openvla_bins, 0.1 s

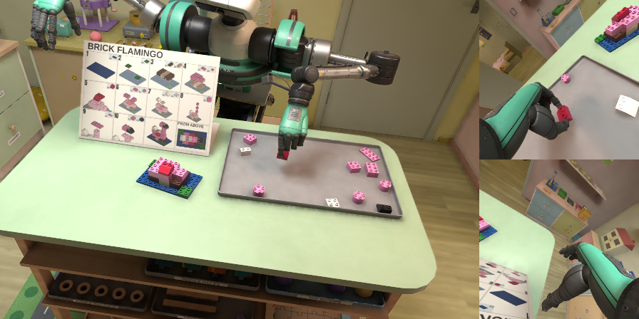R -481 -332 974, -7 77 63, -29 59 -75, 96, tips 15 -12 123, 21 106 124, 4 106 125, -13 107 122, -28 104 102. L 127 -26 1037, -6 77 63, 26 -60 75, 15, tips 16 -25 124, 16 -65 125, 7 -45 63, -10 -42 57, -22 -41 51. Base. Camera 1499, 7 -77 -63

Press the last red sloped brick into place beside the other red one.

128 128 128 128 128 128 255 128 128 128 128 128 128 128 128 128 128 128 128 128 128 128 107 127 121 129 109 113 0 128 128 128 128 128 128 128 128 128 128 128 128 128 128 128 128 128 128
